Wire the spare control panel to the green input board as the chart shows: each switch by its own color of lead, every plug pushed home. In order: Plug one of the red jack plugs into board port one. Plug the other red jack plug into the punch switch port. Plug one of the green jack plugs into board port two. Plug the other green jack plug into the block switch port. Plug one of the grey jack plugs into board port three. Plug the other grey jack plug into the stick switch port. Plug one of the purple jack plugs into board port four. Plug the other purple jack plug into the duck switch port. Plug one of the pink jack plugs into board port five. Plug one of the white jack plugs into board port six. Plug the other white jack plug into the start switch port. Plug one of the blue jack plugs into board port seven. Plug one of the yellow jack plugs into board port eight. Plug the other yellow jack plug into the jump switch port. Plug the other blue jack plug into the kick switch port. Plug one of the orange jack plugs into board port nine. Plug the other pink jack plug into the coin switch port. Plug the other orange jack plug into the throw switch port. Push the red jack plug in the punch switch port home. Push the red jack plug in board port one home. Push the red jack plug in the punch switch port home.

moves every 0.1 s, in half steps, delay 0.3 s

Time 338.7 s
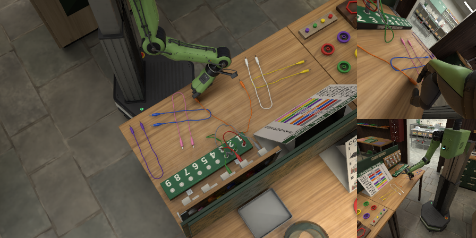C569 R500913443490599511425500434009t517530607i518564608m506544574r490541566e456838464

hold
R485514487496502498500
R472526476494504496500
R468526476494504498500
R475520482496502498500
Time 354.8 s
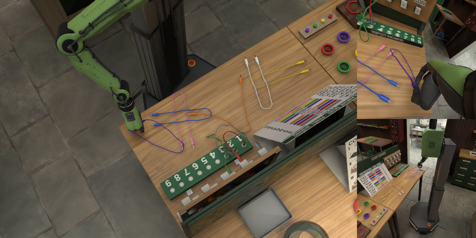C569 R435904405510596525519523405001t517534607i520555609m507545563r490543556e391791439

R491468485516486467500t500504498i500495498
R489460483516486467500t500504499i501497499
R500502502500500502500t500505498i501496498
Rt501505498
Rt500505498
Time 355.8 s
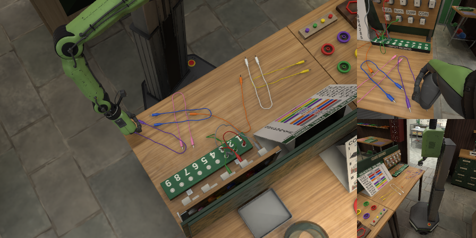C569 R433898403529588538539526412000t517538605i520549606m507545563r490543556e392785431

R416552535493536541500t500493501i499513501m500499509r500500507
R411548542495538542500t500491502i499513501m500501507r500498508
R411540548497540544500t500494502i498508501m500500506r500499505
R411532552499540544500t500497500r500499503
R418524559499538544500i499501500
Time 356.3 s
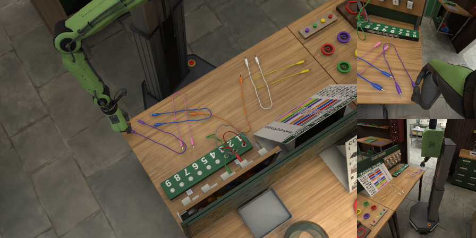C569 R420907408516594531515528405002t518534606i519558607m507544570r490542562e390788439

R422518565501538546500
R429512573501538546500
R437508578503540544500
R449502581505540544500
R459498585507538544500
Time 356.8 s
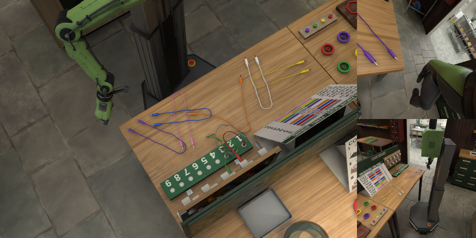C569 R394914425485594530465524410009t518530606i518564607m507544574r490541566e388796457

R470492588507538542500
R480486591507540542500
R490488567506528532500
R498494528
R500500504502502504500
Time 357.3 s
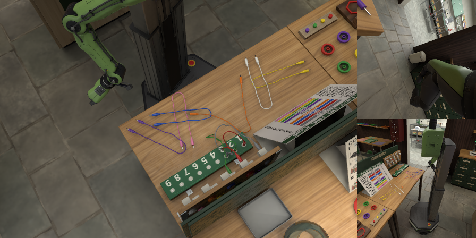C569 R383913449465582545428507431009t518530606i518564607m507544574r490541566e393806470

hold
hold
B501500505
B503500517
B506500534
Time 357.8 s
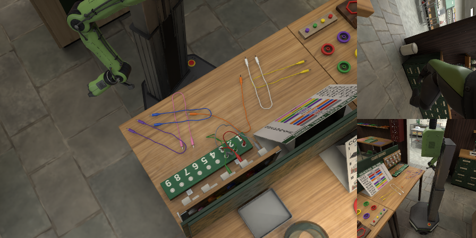C569 R383912452462579548425504434009t518530606i518564607m507544574r490541566e394808472

B508500549
B511501561
R504498498 B512501568
B513501572
B512501572
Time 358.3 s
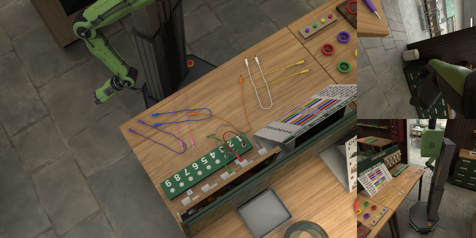C569 R393912441457579544432504427009t518530606i518564607m507544574r490541566e400808464

R500500500 B512501568
B511501560
R498500500 B509500548
B506500534
R496500502 B503500519
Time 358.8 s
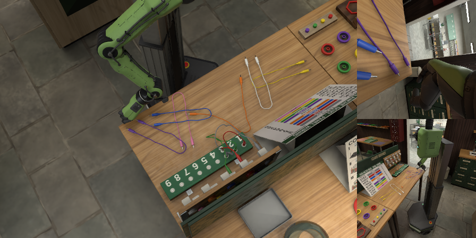C569 R420912419447579531453504412009t518530606i518564607m507544574r490541566e421808443

hold
R496500502
hold
hold
hold
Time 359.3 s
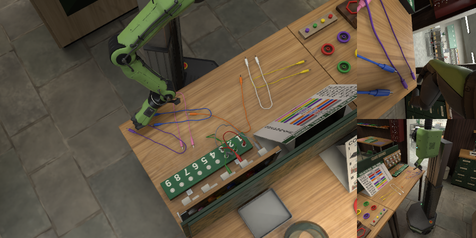C569 R430912414444579526461504408009t518530606i518564607m507544574r490541566e432808436

hold
hold
hold
hold
hold
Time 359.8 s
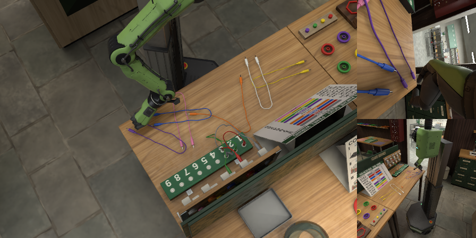C569 R430912414445579527461504408009t518530606i518564607m507544574r490541566e431808436

R502510498501504514500
R504522494504508526500
R508526495506508528500
R508526497505508522500
R506528500505506512500
R500528502504504502500
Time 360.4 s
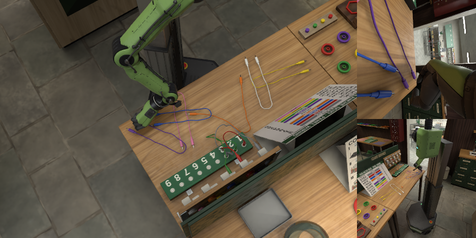C569 R430915413437571530458500409009t518530606i518564607m507544574r490541566e439817438

R498524500
R500520500500502498500
hold
R502504500
Rt501500501i500500501
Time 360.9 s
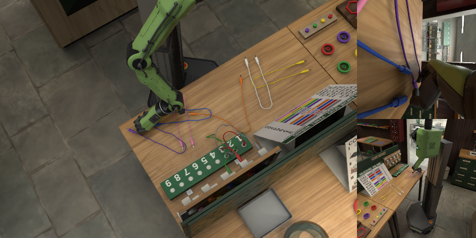C569 R431921414433566535454501411009t518530606i518564607m507544574r490541566e445823439

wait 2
Rt501505501i501496501
R500504496
Rt501504500i501495500
R502506500i501495500
hold
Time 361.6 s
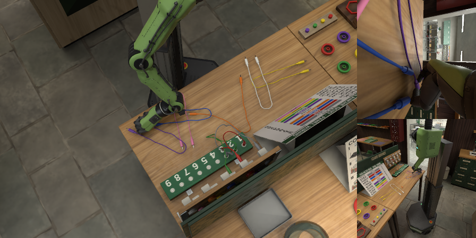C569 R431922414434566535453500412008t517531606i518564608m507544574r490541566e446823439

Rt500502500i500495500
hold
R502504502t501502500i501495500
Rt501498500i500499500
R502502502t501505496i501493496m500500498r500500498
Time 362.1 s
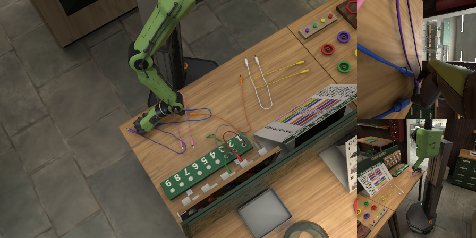C569 R431922413434566535453500412002t517535606i518560608m507544574r490541566e446823439

Rt502513492i503486492m500500497r500500497
R502498502t503518489i504482489m500500497
R502490502500498500500m500500497r500500497
R500478500500498502500t503519488i504482488m500500497r500500497
R500468500498496502500t501516491i503485491m500500497
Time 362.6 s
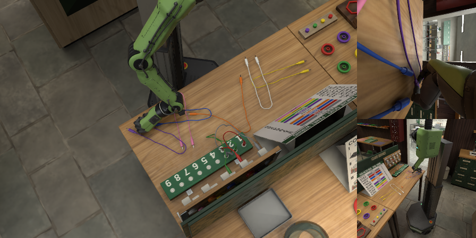C569 R431922413434566535454500411000t517536605i518559607m507544573r490541564e446823439

R500466500496496502500t500512494i502489494m500500497r500501497
R500478500t500509495i501492495m500500497
Rm500500497r500501497
Rm500500497
Ri502491495m500500497r500501498
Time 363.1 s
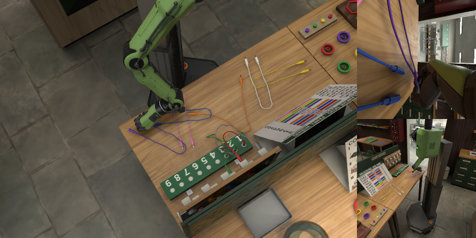C569 R431915413432566532456498410000t518536606i518558608m507544567r490541559e441819438

R502498498502498498500t500508496i501492496m500501498r500501498
R517490485503484482500t500506496i501493496
R534480468506470466500t500506497i501494497
R552476463509462457500
R566478464511462455500
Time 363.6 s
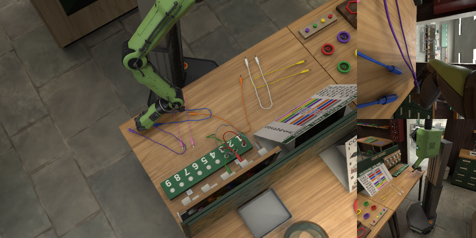C569 R431915413432566532457499410000t518536606i518558608m507544563r490543556e441819438

R576482463513462455500t500507496i501493496
R584488461513462457500t501508496i502492496
R587492458515460459500i502491495
R587494454517460459500t501509495
R585494452518458463500
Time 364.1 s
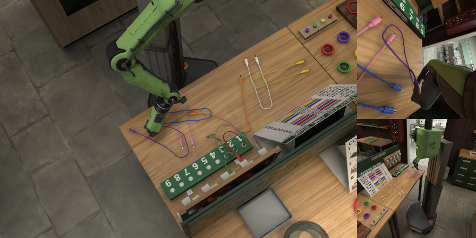C569 R448910402455587518495518402001t517536606i518558608m507545563r490543555e432799423

R577494453518456467500
R567494458518454471500
R556494462516452473500
R544494469514450475500
R533492476512450475500
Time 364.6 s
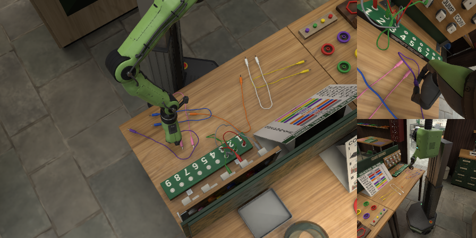C569 R469909391477595519535527410001t518536606i519558608m507545563r490543555e437791411

R519488485510450475500
R507484492508450475500
R502480496508454473500
R502476498508460469500
R504470498510466467500
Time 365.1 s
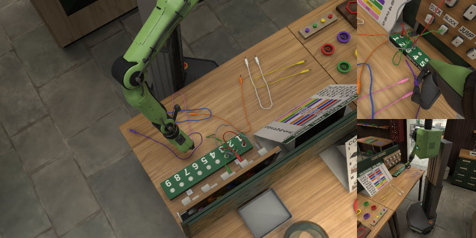C569 R480906384489596524577523440001t518536606i519558608m507545563r490543555e443788404

R506460496512472467500
R513450489516480465500
R521438485520486465500
R527426478526490466500
R530416474530492470500
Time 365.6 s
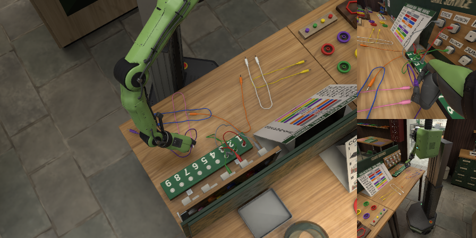C569 R481899383506595530596502472001t518536606i519558608m507545563r490543555e445790404

R528406472534494472500
R524406472533494476500
R515438483523496484500
R506476496
hold
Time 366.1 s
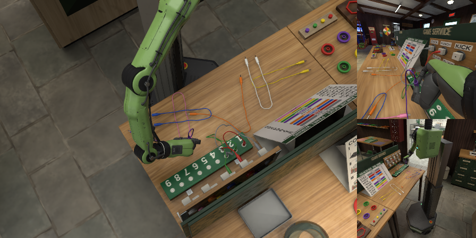C569 R488878377529580552595479479001t518536606i519558608m507545563r490543555e451792400

Rt500505498i500494497
Rt500503499i500496498
hold
R502500502r500500501
R502500502
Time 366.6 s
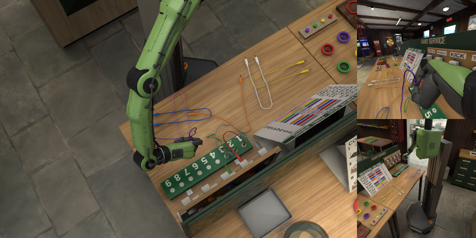C569 R490870375533573560594474479001t517536606i518558608m507545563r490543555e454793398

hold
hold
hold
hold
R502502502
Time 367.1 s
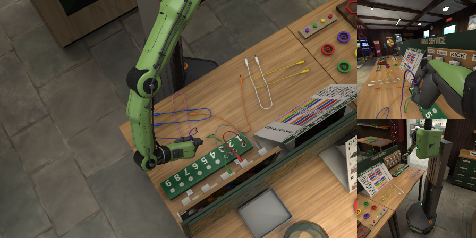C569 R491870375534573560594474479001t517536606i518558608m507545563r490543556e454793398

R500510502e500508500
R500524500e500522500
R500538500e500538500
R500548498e500546502
R500556498e498548502
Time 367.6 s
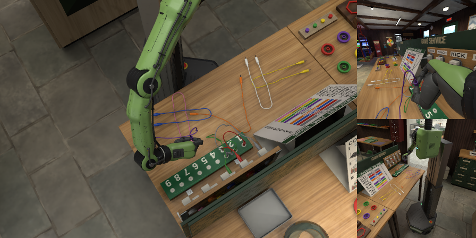C569 R491871375533573560594474479001t517536606i518558608m507545563r490543556e454794398

R500558498500500500500e498548504
R500550500e498546502
R500548498e500546500
R500546498e500544500
R500548498e500546500
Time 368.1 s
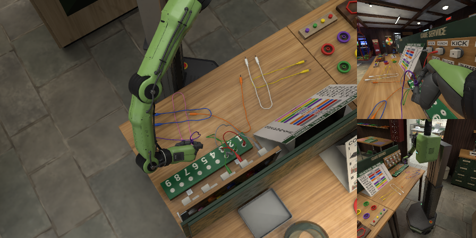C569 R491884375534573559594474478001t517536606i518558608m507545563r490543556e454806399

R500550498e500546500
R500548498e500546500
R500548498e500546500
R500546498e500544500
R500546498e500544500
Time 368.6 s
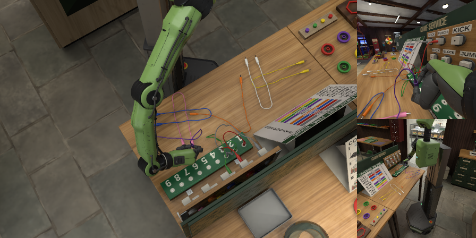C569 R491898375534573559594474478001t517536606i518558608m507545563r490543556e454821399

R500540498e502544498
R500530500e502534498
R500516500e502518498
hold
hold
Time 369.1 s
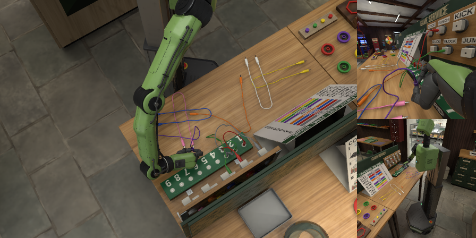C569 R491908375534573559594474478001t517536606i518558608m507545563r490543556e454830399

hold
R500500502
hold
hold
hold
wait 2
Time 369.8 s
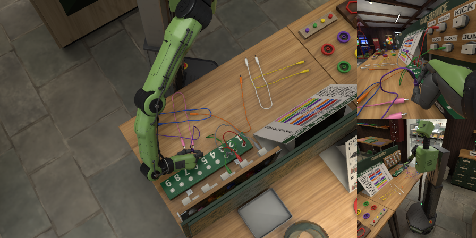C569 R491910375534573560594474478001t517536606i518558608m507545563r490543556e454833398

hold
R525476480515504517500
R550458463528508532500
R575470457520512533500i501496497m500500501
R586498462505518522500
R587512474495518512500
R575516489492512505500t500504498i501495497
R546512497492506501500t500505497i501494497m500500499
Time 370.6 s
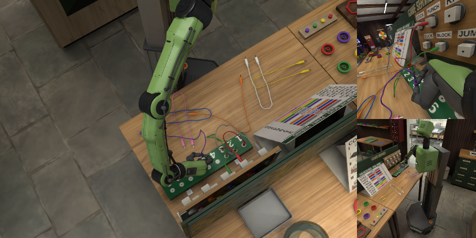C569 R504905367525570567595497468001t517536606i518558607m507545564r490543556e461825391

R516506499496504500500t500506497i501493496r500500499
Ri501494497
R500500500t500503499i501496498
hold
Rr500500501
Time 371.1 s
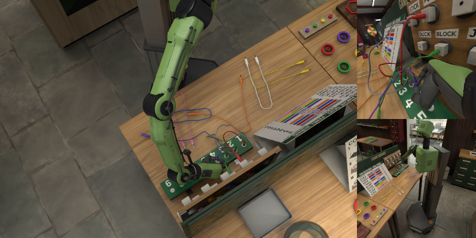C569 R515908365527573563593498463001t517535606i518558607m507545563r490543556e463824390

Rm500500501
hold
hold
hold
hold
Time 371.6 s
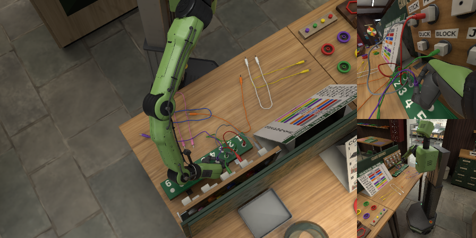C569 R515908365527573563593498462001t517535606i519558607m507545563r490543556e463824390

R498504500498500500500
R498508500496502502500
R500510500
R500508500498504502500
R500510500500506500500
R500510502500506500500
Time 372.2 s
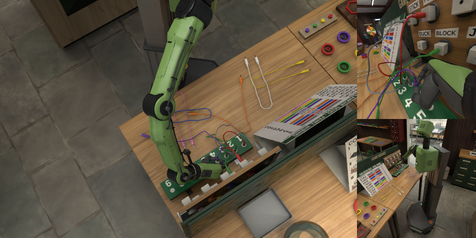C569 R515909365527574562592498462001t517535606i519558607m507545564r490543556e463824390

R500510502500506500500
R500508500
R500504500500504500500
hold
hold
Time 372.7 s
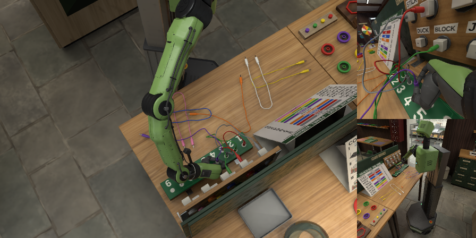C569 R515911365530574560590499457001t517535606i519558607m507545564r490543556e462826391

R500506502500502500500t501504498
R498510502500504500500t501507496i501493496
R498510504500504500500t501510495i501491495
R500508506t501512495i502489494
R502508504500502500500t502513493i503487492m500500499
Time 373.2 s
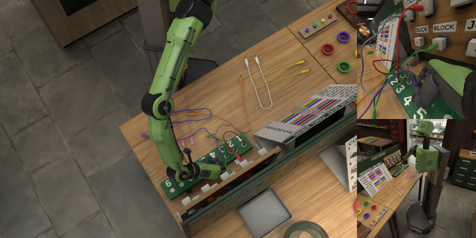C569 R515912365530574560590499456001t517535606i519558607m507545564r490543556e461827392

R500508502500504500500t502515492i503485491r500500499
R500508502500504500500t502517490i504483490
R498510502500504500500t502519489i504482489
hold
R500510504
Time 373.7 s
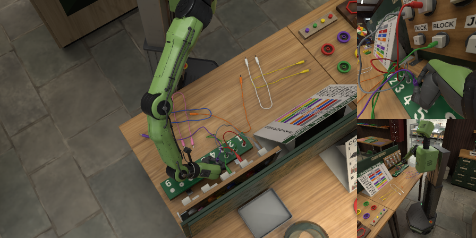C569 R515913365532574559588498453001t518536606i519558607m507545563r490543556e461828393

R500510504500502500500
hold
R500508504500502500500
hold
hold
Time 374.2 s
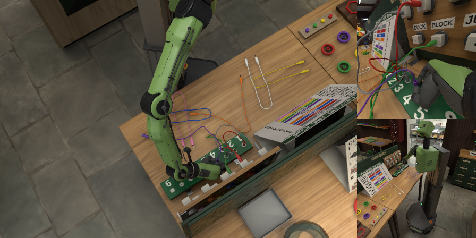C569 R515914365534574558587498452000t518536606i518558607m507545563r490543556e460829393

hold
R498502502t500510495i502490495
R496500500t500501500i500499500
R483496489t500498500i500501500
R464490476498500500500t500497500i499503500
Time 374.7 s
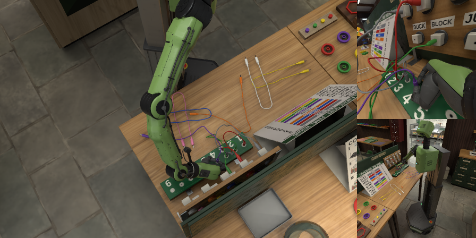C569 R515915365534574558587498451000t518536606i518558607m507545563r490543556e460829393

R438482466t500495501i500504499
R417476463498502500500t500496500i500504500m500499504r500499503
R400474474t500497500m500499506r500498506
R391472491502498500500m500500506r500498508
R391472519506494498500m499500506
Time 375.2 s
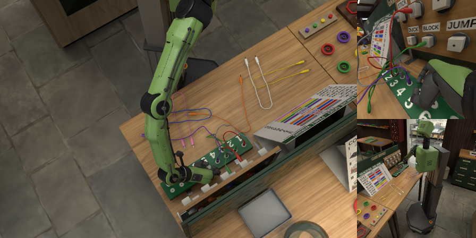C569 R505912359534575557587498451006t518532606i518562607m507545563r490543556e460829393

R404474538510492495500t499499501m499500505r500499504
R442482532508494495500m500500504
R481492515
hold
hold
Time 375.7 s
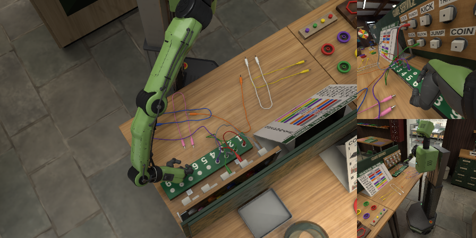C569 R479905362534572561588498453008t518530606i518564607m506543573r490540565e456832397

hold
R500492502e500490500
R500478502e500478500
R500464502e500464500
R502454502e500456498
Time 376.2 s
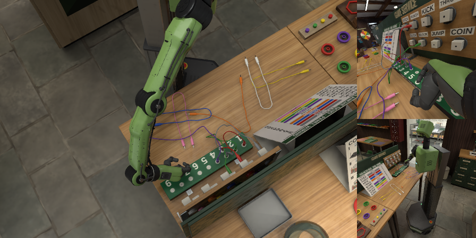C569 R478905363534571562589498454009t517530607i518564607m506544574r490540565e455832397

R502444502e502452498
R500442502e502452498
R500446502e502452498
R502450502e500454498
R502452504e500454500
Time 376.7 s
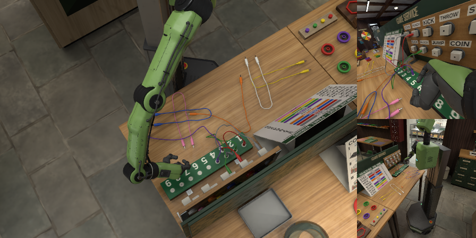C569 R478893362534571562589498455009t517530607i518564607m506544574r490540565e455822397

R500454504e500454500
R500454504e500454500
R500452504e500454500
R500456504e500456500
R500466502e498458502
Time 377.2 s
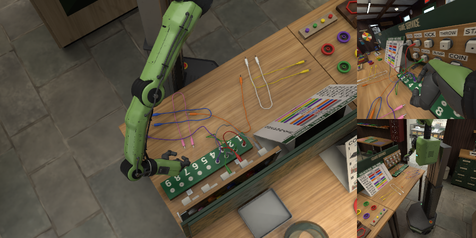C569 R478880362533571562589498455009t517530607i518564607m506544574r490540565e455810397

R502482502e498476502
hold
hold
hold
hold
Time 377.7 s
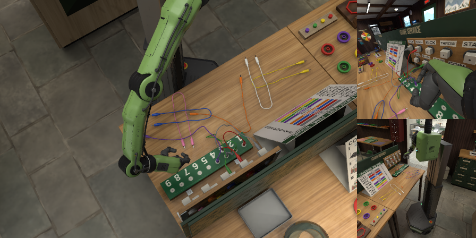C569 R478872363534571561589498454009t517530607i518564607m506544574r490540565e455799397

R496504500498502502500
R480538495495512516500
R461576490490524533500
R451590487487530541500
R447584483483530541500
